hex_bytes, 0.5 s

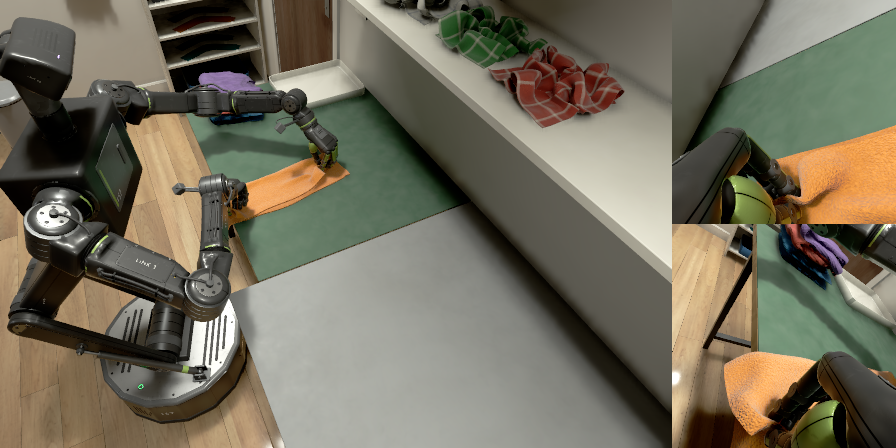R -309 968 894, 0 100 3, 2 -3 100, 3, tips 15 31 124, 21 49 125, 4 50 125, -13 51 122, -29 53 110. L -40 971 1080, 2 100 -2, -84 3 54, 2, tips 13 -34 125, 22 -49 125, 4 -52 125, -13 -50 122, -29 -53 110. Base. Camera 1803, 0 76 65, 100 0 0

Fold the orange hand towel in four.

80080080080080080078B7FD6C38227FA9507F280191F7F880A8FD7F381B90A7DD80080080080080080068C7FA9828237F26857FB7FD6E17F080F6BD7F882A6ED7E6800800800
